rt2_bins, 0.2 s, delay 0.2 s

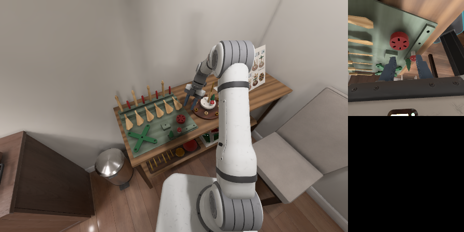R 575 137 138, -43 27 -86, -51 -86 -1, 41. Camera -2 159 776, 61 7 -79, 12 -99 0

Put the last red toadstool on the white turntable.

0 103 136 113 129 132 134 160
